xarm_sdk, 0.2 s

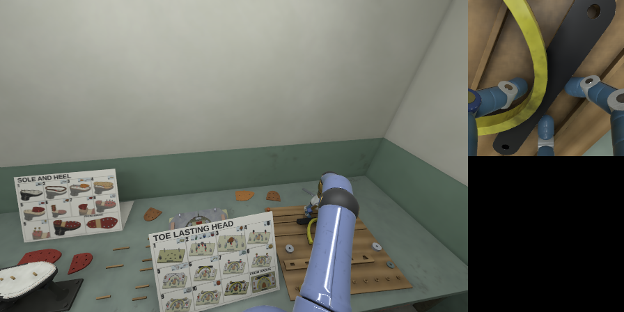R 561 -366 27, 0 0 -100, 100 -8 0, 43, tips 0 -29 146, 26 15 147, -26 15 146. Base. Camera 28 136 807, 82 -14 -56, -16 -99 0
arm.set_servo_cartesian([561.1, -366.2, 26.8, -179.8, -0.1, 85.4])
arm.set_gripper_position(259)
arm.move_thumb(0.0, -29.3, 146.4)
arm.move_index(25.6, 14.8, 146.6)
arm.move_middle(-26.1, 14.9, 146.5)
base.move(0.0, 0.0, 0.0)

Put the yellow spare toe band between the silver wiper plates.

arm.set_servo_cartesian([561.3, -366.1, 27.1, -179.8, -0.1, 85.4])
arm.set_gripper_position(142)
arm.move_thumb(0.0, -18.3, 146.4)
arm.move_index(15.6, 8.8, 146.6)
arm.move_middle(-16.0, 8.9, 146.5)
base.move(0.0, -0.1, 0.0)
